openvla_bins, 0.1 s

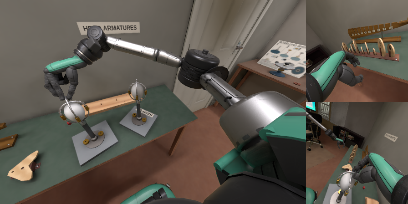R -296 -21 340, -19 93 32, -86 0 -51, 3, tips 14 34 125, 23 50 126, 6 55 125, -10 41 62, -21 40 56. L -642 395 184, -20 40 89, 90 43 1, 35, tips 15 -22 124, 24 -72 125, 6 -72 126, -10 -40 66, -22 -39 60. Base. Head -27 38. Camera 547, 5 -72 -69

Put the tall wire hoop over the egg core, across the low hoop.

129 129 127 138 122 126 18 128 127 128 128 129 128 128 129 128 128 128 128 128 128 128 128 128 128 128 128 128 92 128 128 128 128 128 128 128 128 128 128 128 128 128 128 128 128 128 128 128 128
